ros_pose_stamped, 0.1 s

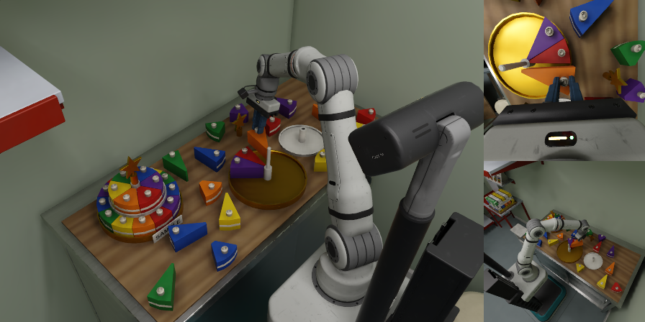R 559 -206 1048, 3 18 -98, 99 -17 0, 18. Base. Camera -180 646 1941, 51 -53 -68, -72 -69 0
pose: {position: {x: 0.5587, y: -0.2055, z: 1.0482}, orientation: {x: -0.760, y: -0.643, z: -0.071, w: 0.059}}
gripper: {position: 0.0177}
base: {forward: 0.0000, left: 0.0000, turn_left: 0.000}

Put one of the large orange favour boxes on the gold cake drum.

pose: {position: {x: 0.5585, y: -0.2073, z: 1.0449}, orientation: {x: -0.767, y: -0.632, z: -0.086, w: 0.071}}
gripper: {position: 0.0150}
base: {forward: 0.0000, left: 0.0000, turn_left: -0.001}
